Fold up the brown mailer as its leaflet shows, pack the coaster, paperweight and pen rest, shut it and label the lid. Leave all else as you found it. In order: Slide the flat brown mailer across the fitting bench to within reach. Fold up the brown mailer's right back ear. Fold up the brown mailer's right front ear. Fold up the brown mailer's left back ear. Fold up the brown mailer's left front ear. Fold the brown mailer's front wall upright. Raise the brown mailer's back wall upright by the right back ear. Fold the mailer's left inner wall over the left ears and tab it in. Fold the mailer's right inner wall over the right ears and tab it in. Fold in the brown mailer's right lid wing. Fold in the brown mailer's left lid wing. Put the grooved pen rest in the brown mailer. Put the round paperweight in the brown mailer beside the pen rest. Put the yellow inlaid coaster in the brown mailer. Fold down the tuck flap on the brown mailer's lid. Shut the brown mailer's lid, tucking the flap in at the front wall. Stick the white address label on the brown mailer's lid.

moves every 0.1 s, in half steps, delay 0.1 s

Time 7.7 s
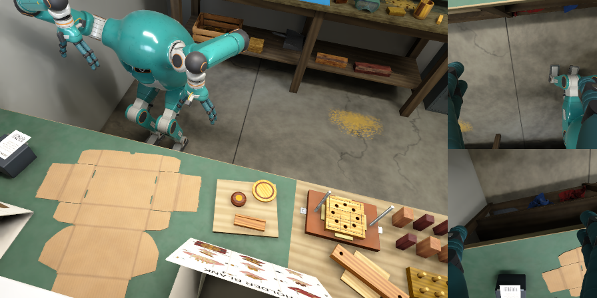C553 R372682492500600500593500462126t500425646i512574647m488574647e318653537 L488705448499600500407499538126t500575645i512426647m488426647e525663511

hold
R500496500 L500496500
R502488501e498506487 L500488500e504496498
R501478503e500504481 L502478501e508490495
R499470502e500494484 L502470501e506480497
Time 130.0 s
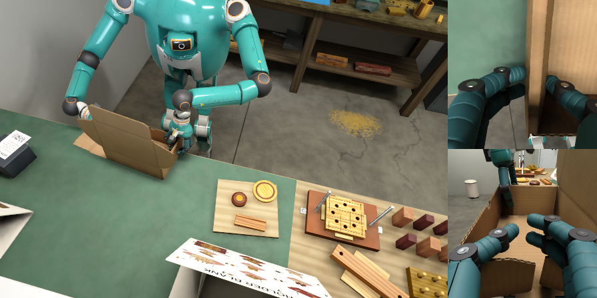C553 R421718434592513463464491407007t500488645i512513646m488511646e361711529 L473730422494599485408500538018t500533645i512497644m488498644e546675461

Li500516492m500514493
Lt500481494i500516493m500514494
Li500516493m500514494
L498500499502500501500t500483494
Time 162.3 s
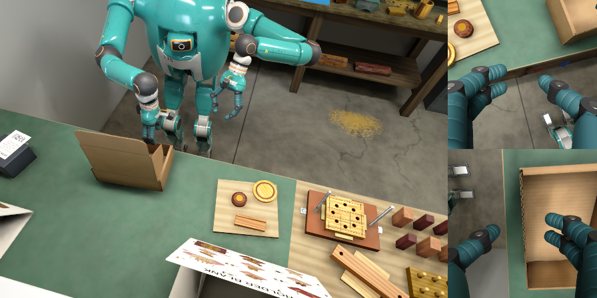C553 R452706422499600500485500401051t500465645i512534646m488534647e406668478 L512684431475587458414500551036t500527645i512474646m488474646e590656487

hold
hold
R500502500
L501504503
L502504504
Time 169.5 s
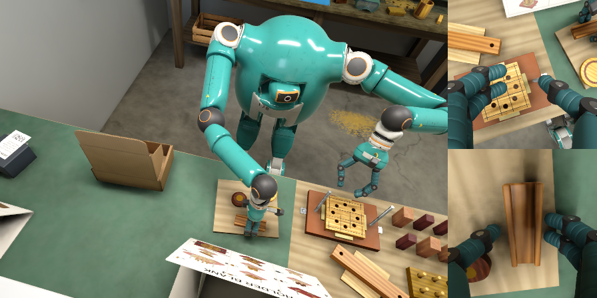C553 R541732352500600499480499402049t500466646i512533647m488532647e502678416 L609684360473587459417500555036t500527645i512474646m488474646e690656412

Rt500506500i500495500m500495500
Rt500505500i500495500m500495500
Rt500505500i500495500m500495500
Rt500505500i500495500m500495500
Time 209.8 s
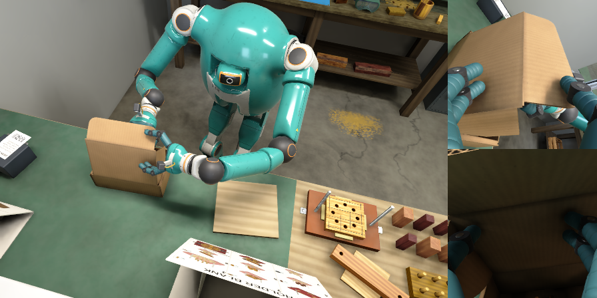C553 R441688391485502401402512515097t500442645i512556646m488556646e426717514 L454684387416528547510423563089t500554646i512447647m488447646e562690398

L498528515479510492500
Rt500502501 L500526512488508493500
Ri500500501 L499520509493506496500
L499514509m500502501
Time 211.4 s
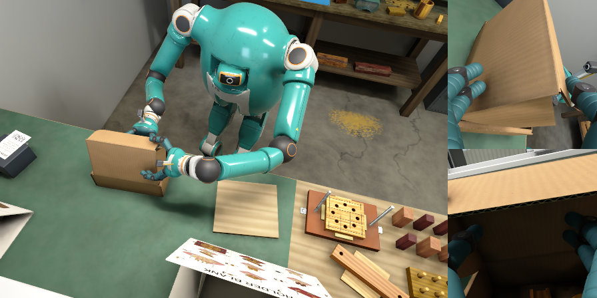C553 R440698396484494401402511515094t500445646i512556646m488556646e436725523 L454695388421542545512438578093t500558645i512447647m488449647e563689398

R485532577524496507500t500499500 L498518492506500497500t500491501
R479528583526494506500t500499500e428436583 Lm500502500
R474522584528492503500e423418583 Lt500492501m500501500
R471520585527492502500e435410582 Lt500492501
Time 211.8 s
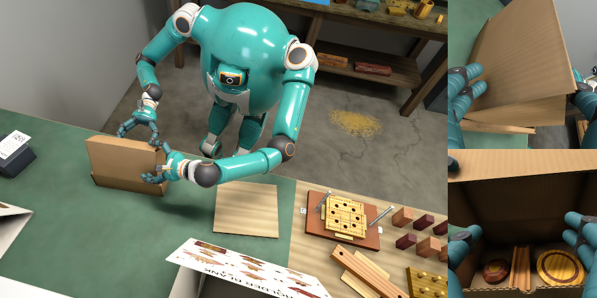C553 R436705414488512401401503513095t500443645i512556646m488556646e423715539 L454696386422542546511436576090t500555645i512447647m488449647e561689398

R473518582522492502500e451408580 L500508500m500501500
R477516567518494501500e464418565 Lm500500499
R480512549513496501500 Lt500494500
R490506524 Lt500495500m500499500
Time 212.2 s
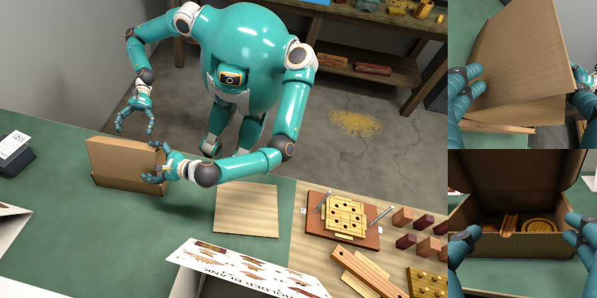C553 R430709430493527404400501508095t500443645i512556646m488556646e412696556 L454697386422541547512436576088t500553646i512447647m488448647e561689398

R496500507502500501500
Lt500496500
Lt500497500
L499506502
L502510508491500499500
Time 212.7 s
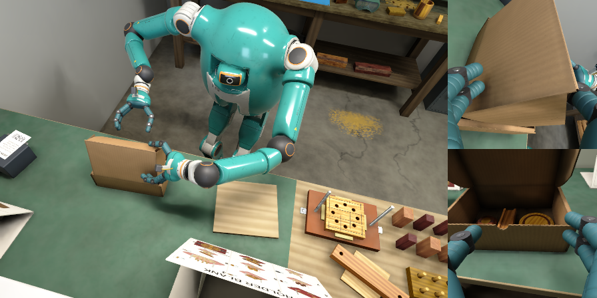C553 R429710432493529405400500507095t500443645i512556646m488556646e410692559 L454697386422542547511436576088t500552646i512447647m488447647e561689398

L504514516480500502500t500497500
L505518524472500504500t500498500
L504524528467500504500
L504526528465500505500
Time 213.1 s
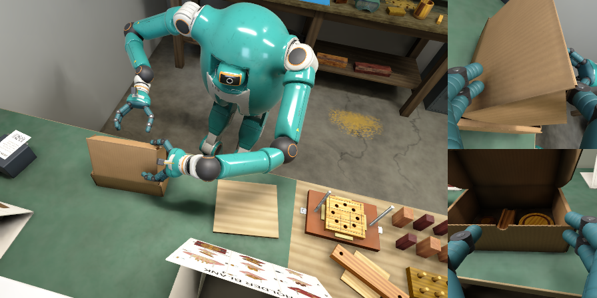C553 R429710432493529405400500507095t500443645i512556646m488556646e410692559 L455698389421546541513447584089t500553645i512447647m488446647e565692399

L504524525465500505500
L504524525465500505500m500503500e530508501
L503524523465500505500t500499500
L503522518472500504500t500500501
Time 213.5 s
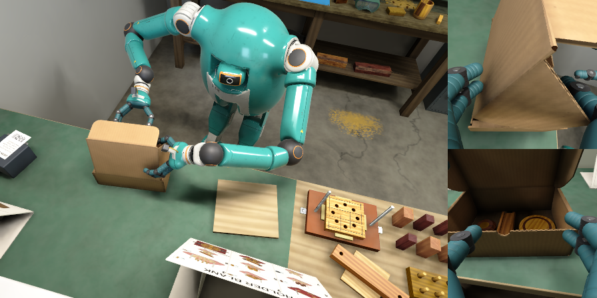C553 R429709432493529405400500507095t500443645i512556646m488556646e410692559 L455703395419552527514473595088t500552645i512447647m488446647e571694399

L502520513480500502500
L500510507489500503500t500502500m500504500
R500500500 Lm500502501
hold
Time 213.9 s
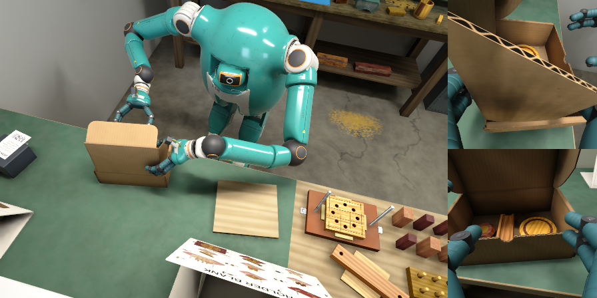C553 R429710432493529405400500508095t500443645i512556646m488556646e410692559 L456707397418554518515489598088t500552646i512447647m488447646e574696400

Lt500501500
R502502501 L503498499t500504500i500496500m500497500
R508510502501498498500 L511494502501494498500t500507500i500494500m500493500
R517520503501494498500 L520486502504486498500t500506500
R525528505500492500500 L521470503507484500500
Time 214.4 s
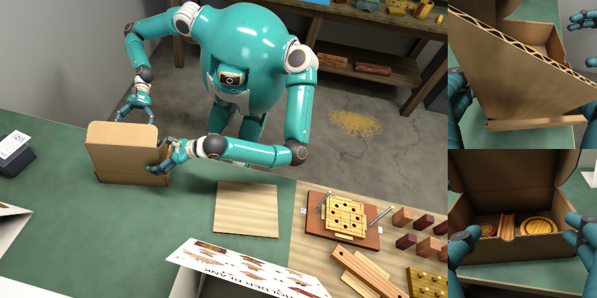C553 R430710432493529405400500507095t500443645i512556646m488556646e411692559 L457706397418554517513489599094t500557646i512444647m488446647e575696400

R529532506500492500500 L517452503509486501500
R528536503500494500500 L509434501513492498500i500499500
R526538499500500500500 L498418496514498499500
R525538494500506500500 L484414495519502500500
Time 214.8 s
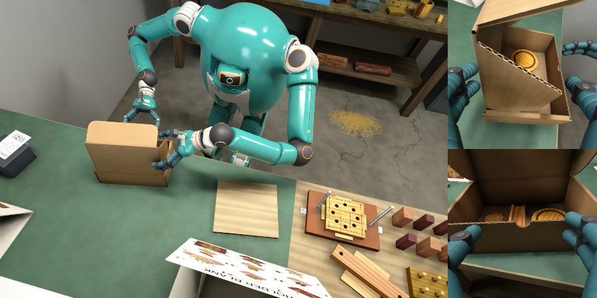C553 R436717433499529404400500502095t500443645i512556646m488556646e414697561 L461696398417554512503482598101t500560646i512442647m488441647e577693398

R524536491502508501500e535550488 L475422499524502498500
R515524486502506501500e521532484 L466442499524500498500
R507512483e508518482 L463466499521500501500
R505506484500502500500e506514482 L474486505513502501500
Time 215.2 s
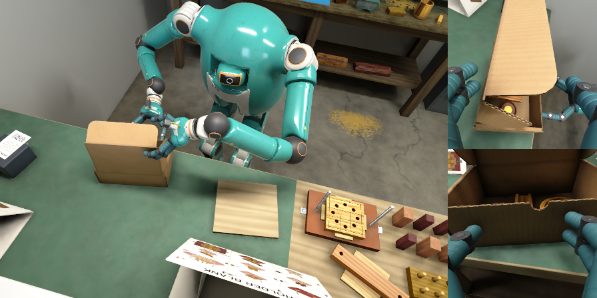C553 R441724431494530405400500506095t500443645i512556646m488556646e421707558 L455679397417552521503466594102t500560646i512441647m488441647e568685395

R504502486500504500500 L488502512504504500500
R505498484500504500500 L497504517497504501500
R505500484500506500500 L500510519496504500500
R503500483500506500500i500499501 L500514523496506500500m500501500
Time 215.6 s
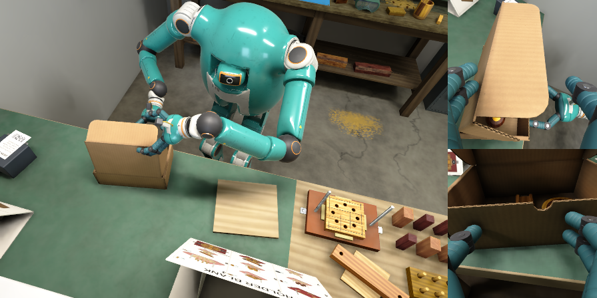C553 R442725428492530405400500509096t500443645i512556646m488556646e423710555 L452678399418551526505462592103t500560646i512441647m488440647e564684395

R504500481500506500500 L503520527496506500500m500502500
R505500484500506500500 L505524531495506501500
R504500486 L505526531493504500500m500504500
R501500491500502500500 L502518520496502500500
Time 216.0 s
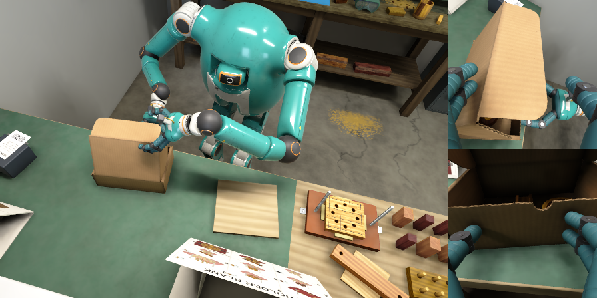C553 R443725425488530405401500513096t500443645i512556647m488556646e426715551 L452681405418551527509466594103t500560646i512441647m488438646e565687396

L500514512m500509501
Rt500500501 Lm500511502
Lm500513503
Lm500514503
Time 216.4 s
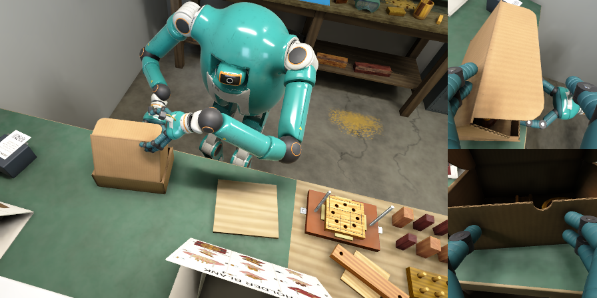C553 R443725424488530405401500513096t500443645i512556647m488556646e426715550 L453683407418552525510470595106t500560646i512441647m488434644e566688396

L501508503505502499500m500515503
Ri500499499 L504506493499508497500m500516504
L508502479491518495500m500517504
L513506470475532495500m500515503
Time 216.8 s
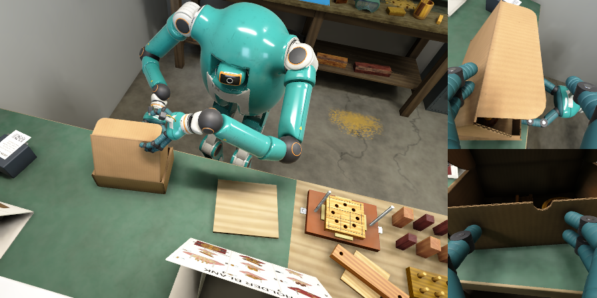C553 R443725424488530405401500513096t500443646i512556647m488556646e426715550 L453683406419553526512472595104t500560646i512441647m488438645e566687396

Ri500501500 L518512469462546494500
L521516468453554493500
Rt500502500 L520518470448560493500m500503500
L518518469446562494500m500500499
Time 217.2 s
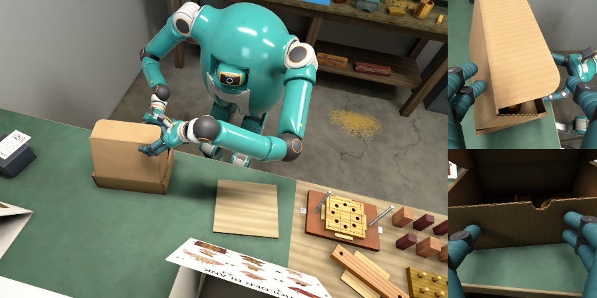C553 R443725424487529405401500513097t500442646i512556646m488556646e426715550 L457685400432564535542495591098t500560646i512441647m488449648e564679393

L513514470446562494500m500498500
L506512471447558495500m500496500
L497508473449556496500m500493499
L489510480456542504500m500493499
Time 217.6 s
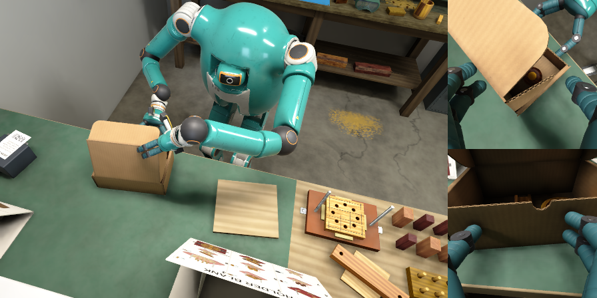C553 R443725424487529405401500514096t500443646i512556646m488556646e426715549 L461689393452581534579523557099t500560646i512440646m488448648e556669392

L482514487466524519500
Rt500501499 L487514495479510520500i500501500
Rt500500499
hold
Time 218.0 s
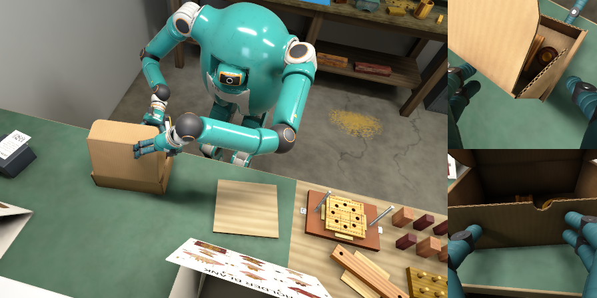C553 R443725424487530405401500514095t500444646i512556646m488556646e426715549 L458692390450584522585542531102t500560646i512440646m488442647e556668392

Rt500499500 L498500499500500500500
L500502500
Li500501501
L499504502501498505500
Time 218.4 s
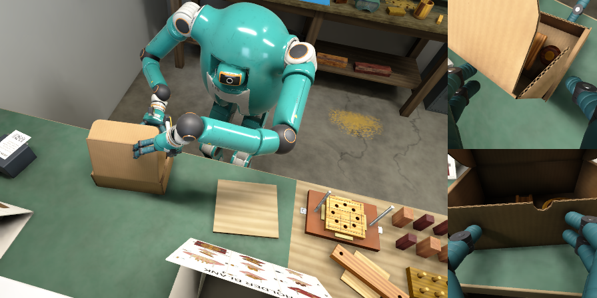C553 R443725424487530405401500514096t500443645i512556646m488556646e426716549 L458692390450584522585543531102t500560646i512441646m488441647e556669392

L494512506501492522500
L492518509500486532500
L493516512500488532500
L495514516498494527500i500502500
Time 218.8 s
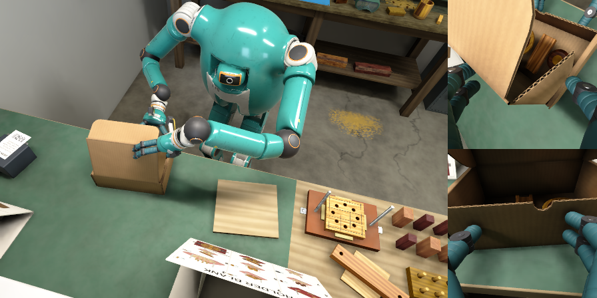C553 R443725424487530405401500514096t500443645i512556646m488556646e426715550 L457694391437576518576554536102t500560646i512440647m488441647e562676393

L498516520493504519500
Ri500499501 L500518523488512512500
Rt500500501 L502522524485518510500
L502524524483522509500i500502500
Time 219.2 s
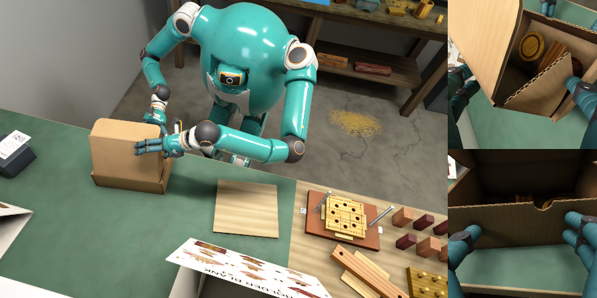C553 R443725424487530405401500514096t500443645i512556646m488556646e426715550 L456697395427566516567567532102t500560646i512440647m488441647e568685395

L501528526485524505500
L501532526485522503500i500508501
Rt500499500 L500534523485520498500i500513503
Ri500497500 L500534519487518495500t500498500i500514505m500501500
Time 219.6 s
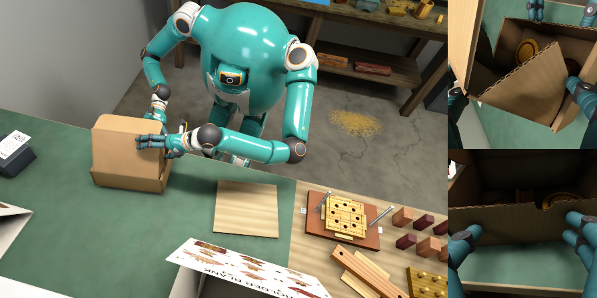C553 R443725424486530405401500514095t500444646i512557647m488556646e427715550 L456701399424562520565575514109t500560646i512427642m488441647e571688396

L500526512492512493500t500493501i500520507m500504501
Rt500498499 L499524509t500494501i500522508m500505501
Rt500497499i500495501
hold
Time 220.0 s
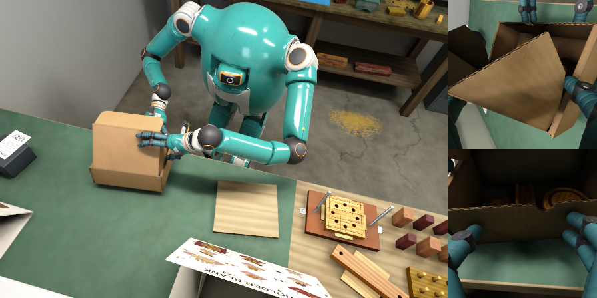C553 R443725425486530406401500514096t500444646i512558646m488556646e427715551 L457702400425562522565576506110t500555646i512419640m488439646e571689397

L498518508497504489500m500507501
Ri500494502 L501504503502500478500
L503490495505494464500
Rt500498500 L503480488504492458500i500522507
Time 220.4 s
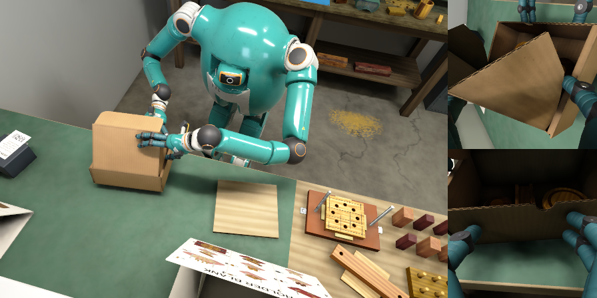C553 R443725425486530406401500515097t500443645i512558646m488556646e427716550 L457702400427565522568573508108t500555646i512420640m488440646e570688396

Ri500494501 L502478485504492461500i500519506
Ri500494501 L502480485506492471500m500501500
L502484485503494483500
L501492491502498492500i500509502
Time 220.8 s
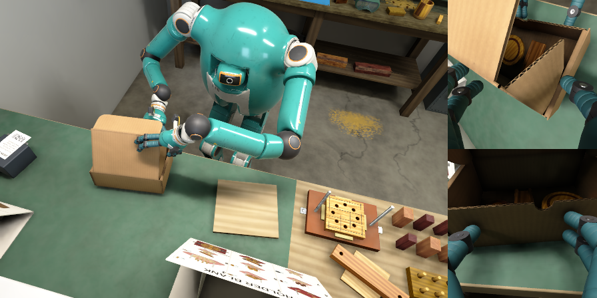C553 R443725424486530405401500514097t500441645i512554647m488556646e427716550 L458697396443579521582555517097t500554647i512434646m488445647e561676392

R501500498t500501501i500498500 Lt500499500
Ri500500499 Lt500506499i500503500m500496500
R500500500t500502501i500501499 L500500500500500500500i500503500
Ri500503499e529520506 Li500504499m500496499
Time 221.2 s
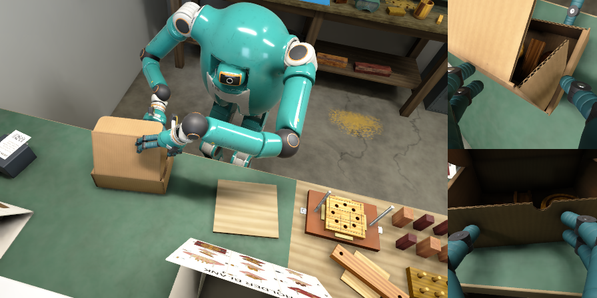C553 R443725424487529405401500514096t500441646i512552647m488556646e426716549 L458696395445581521583552518095t500554647i512439647m488445647e560674392

Rt500503500i500504500e555538509
Ri500503500e565540508 Li500504500
Re567536505
R501500498e567534500 Li500504501
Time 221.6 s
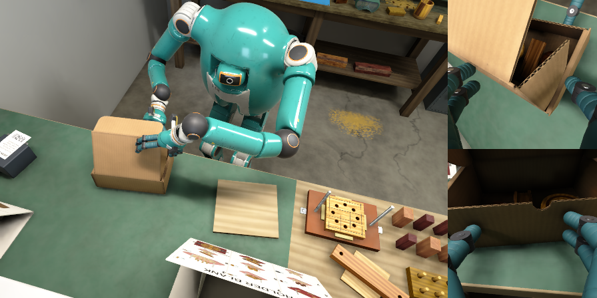C553 R443725424487530405401500514096t500443646i512555647m488556646e435721551 L458696395445581521583552519102t500560646i512440646m488441647e560674392

Re569534497 Li500504501
Rt500501500e571532493
Re557522494
L500498500
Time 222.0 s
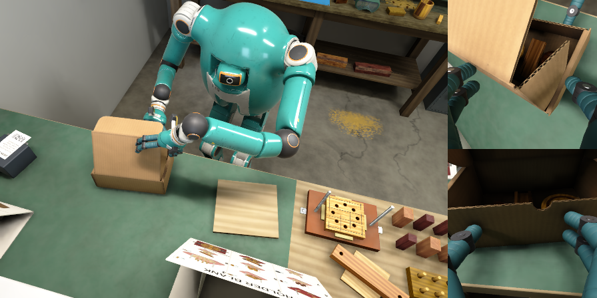C553 R443725424487530405401500514095t500443646i512556647m488556646e450728551 L458696395445581521583552519102t500560646i512440646m488441646e560674392

L500496496502498497500i500504501
R498502499 L500492488505494496500i500504501
R491490507 L498488483508492495500
R478468522 L498486483508492495500
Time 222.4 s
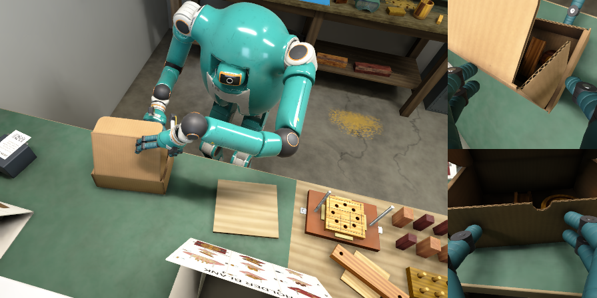C553 R443725424487530405401500514095t500443646i512556647m488556646e453729551 L458695394446581521584550521101t500560646i512442647m488441646e559673392

R458456528503496499500 L497484482506492494500
R434454526509490501500 L497480477506490494500i500501500
R413460514516486500500t500499500 L496474479508496495500i500499500
R401470502521482501500 L495468488509508496500i500497500
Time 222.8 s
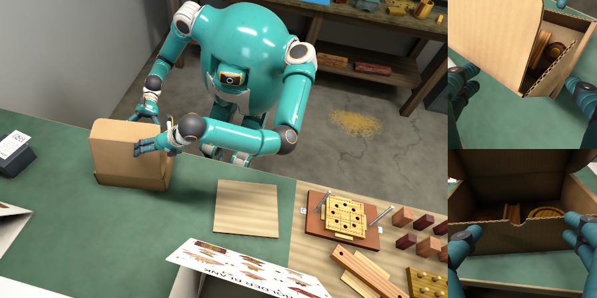C553 R434717429490532406401499510095t500444646i512556647m488556646e439722554 L458691390448582522584545530100t500560646i512444647m488441646e557669392

R394476498523478500500 L496472500503518499500
R394476498523478500500 L498482515492522502500
R396472492525478501500 L499492518489518503500
R398468480528478500500 L499498509
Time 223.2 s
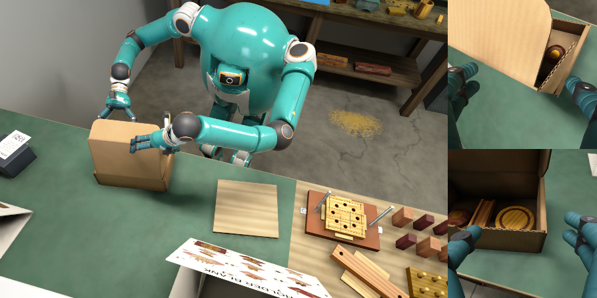C553 R411711429504548412400498495095t500443646i512556647m488556646e410694554 L457685390451582529587544521101t500560646i512442647m488441646e552664392

R412464457523480500500
R436462432518484501500
R455462415515488502500
R467462406514490504500
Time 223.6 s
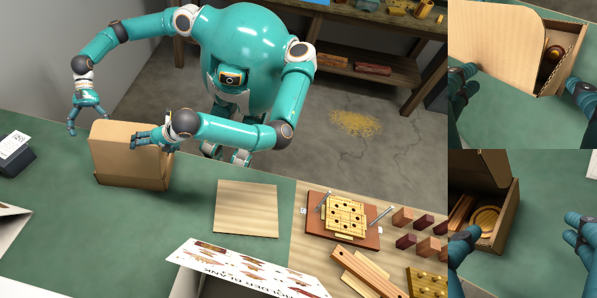C553 R392704420516562423402500480095t500443646i512556647m488556646e399679537 L457685391452583528588545517101t500560646i512442647m488441646e552664392

R477464412514492504500
R483470430511496504500
R489480456505498503500
R495492481
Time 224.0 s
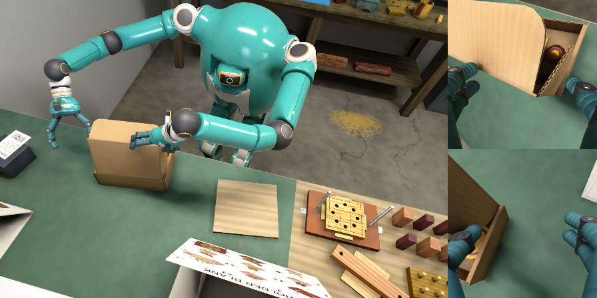C553 R387697401520570431404500473095t500443646i512556647m488556646e398674511 L457685391452583528588545517101t500560646i512442647m488441646e552664392

R498498496500500500500
hold
R500500500
hold
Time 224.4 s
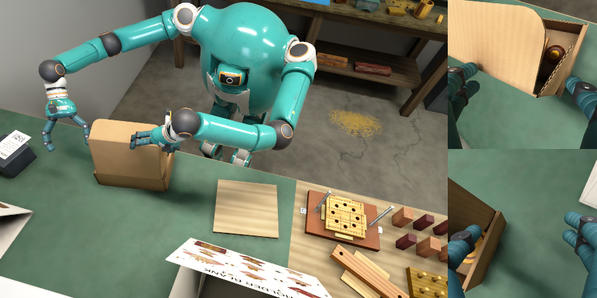C553 R386696399520570432404500472095t500443646i512556647m488556646e399673507 L457685391452583529588545517101t500560646i512442647m488441646e552664392

hold
L499500502
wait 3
R513498501502498501500 L502506508500494507500
R525498501502496501500 L503512515502488517500
R528500500 L502516517502488524500
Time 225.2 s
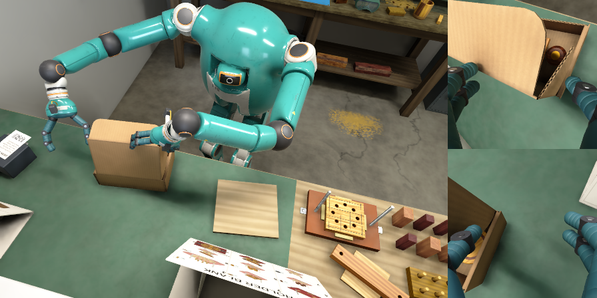C553 R387696399520571432404500471095t500443646i512556647m488556646e399673507 L457685392449582528586547518101t500560646i512442647m488441646e554666392

R524502503 L496518514502492529500
R517506507 L497522517498498527500
R512512512 L498522522493504519500
R508514514 L497520524491510511500
